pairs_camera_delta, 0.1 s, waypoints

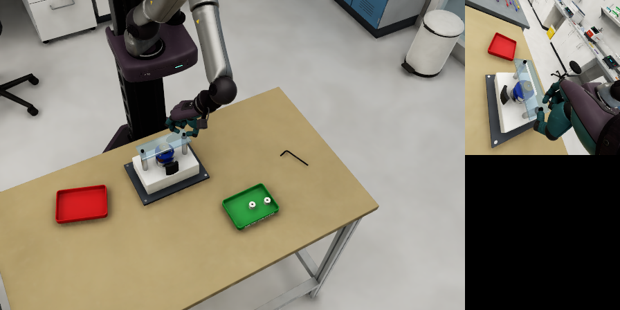R -151 -64 1407, -6 61 79, -96 -24 11, 9, tips 18 30 107, 18 64 108, 6 44 74, -10 41 66, -22 39 59. Base. Camera 1255, 5 -60 -80

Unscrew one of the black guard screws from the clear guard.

position x=+3 y=+1 z=+2 rotation rx=-0.7 ry=+16.0 rz=+20.5 grip=+1 thumb thumb_x=+0 thumb_y=+0 thumb_z=-1 index index_x=+0 index_y=+0 index_z=+0 middle middle_x=+0 middle_y=+0 middle_z=+0 ring ring_x=+0 ring_y=+0 ring_z=+0 little little_x=+1 little_y=+0 little_z=+0 | base forward=+0 left=+0 turn_left=+0.0
